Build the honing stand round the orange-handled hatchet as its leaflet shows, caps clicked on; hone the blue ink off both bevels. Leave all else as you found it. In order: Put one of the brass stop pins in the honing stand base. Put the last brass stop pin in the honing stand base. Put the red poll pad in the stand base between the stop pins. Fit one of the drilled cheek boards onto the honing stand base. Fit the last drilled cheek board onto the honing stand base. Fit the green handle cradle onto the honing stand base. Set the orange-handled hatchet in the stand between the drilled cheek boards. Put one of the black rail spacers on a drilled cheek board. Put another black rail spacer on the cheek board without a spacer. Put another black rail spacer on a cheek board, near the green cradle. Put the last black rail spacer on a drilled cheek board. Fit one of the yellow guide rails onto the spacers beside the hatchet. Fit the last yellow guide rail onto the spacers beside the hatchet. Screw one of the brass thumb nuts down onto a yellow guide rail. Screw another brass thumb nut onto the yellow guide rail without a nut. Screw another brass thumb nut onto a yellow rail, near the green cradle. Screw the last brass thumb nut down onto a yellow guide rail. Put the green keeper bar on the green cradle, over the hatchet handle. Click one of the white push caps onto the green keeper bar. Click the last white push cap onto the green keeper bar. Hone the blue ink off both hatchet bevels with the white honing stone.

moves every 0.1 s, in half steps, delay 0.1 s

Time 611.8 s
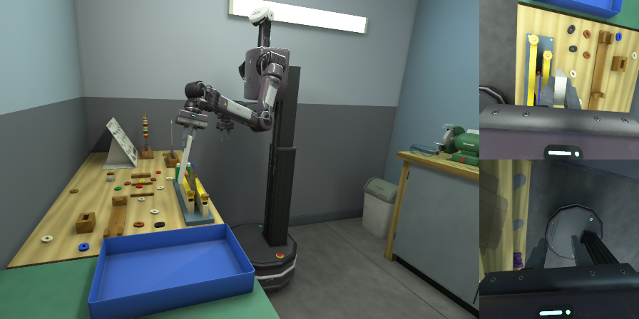C514 R480587698500600500581500559040e555526733 L458555490492593465408479466014e530535562

L496514517
L496528517
L495536515
L495530515502500501500
L495516515
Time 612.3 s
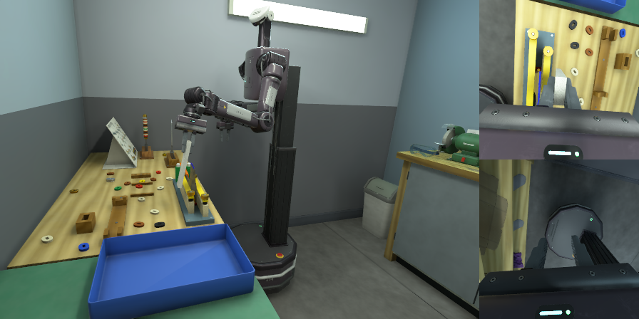C514 R480587698500600500581500559040e555526733 L457563494491593465408479466014e531537564

L497504510
hold
hold
hold
L519510506497502510500
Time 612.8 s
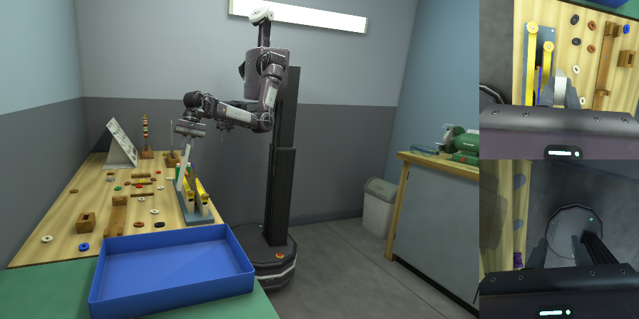C514 R480587698500600500581500559040e555526733 L456564495491593466408479466014e531537565

L535522509493502518500
L542522510494500516500
L535514509495500512500
L529510509496500507500
L528510511
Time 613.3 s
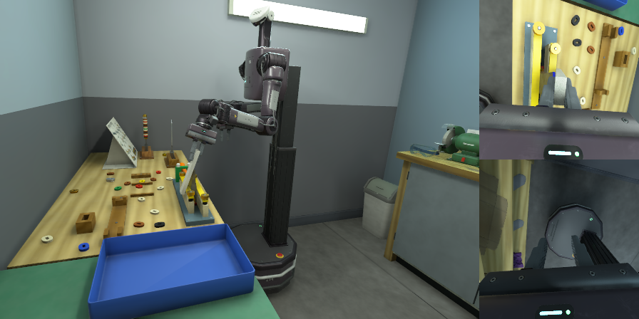C514 R481587698500600500581500559040e555526733 L464569496477589460412463469014e538543580

L522508511
hold
L516508509
hold
L516508506
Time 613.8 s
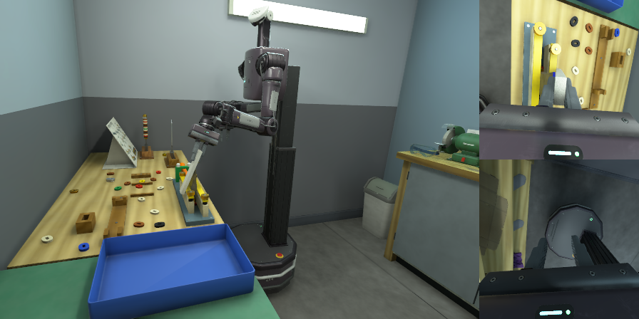C514 R480587698500600500581500559040e555526733 L465569497476588459413462469014e539543582

L521508494506500490500
L527508481
L529510472505500488500
L528510477
L521508500
